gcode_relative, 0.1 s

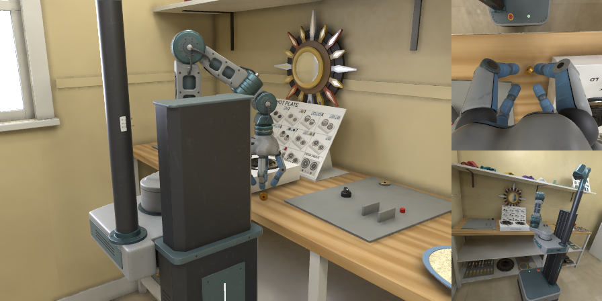R 55 -356 71, 0 0 -100, 69 -73 0, 46, tips 0 -32 157, 32 0 158, 0 32 158, -32 0 158. Base. Camera -911 479 505, 79 -56 -25, -58 -81 -2

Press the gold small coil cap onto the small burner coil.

G91 G1 X0.1 Y0.1 Z-11.6 A0.0 B0.0 C0.0 S45.5
